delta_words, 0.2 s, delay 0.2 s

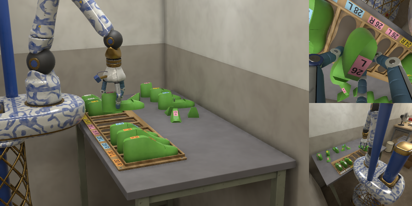R -168 469 1689, -2 100 6, -34 -7 94, 40, tips 0 -44 148, 16 12 146, -14 14 146. Base. Camera 1456, 0 27 96, 100 2 0

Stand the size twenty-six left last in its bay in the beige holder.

R up 1 near 1 tipaway 0 close 15t500525494i494484494m507483494 B500572500
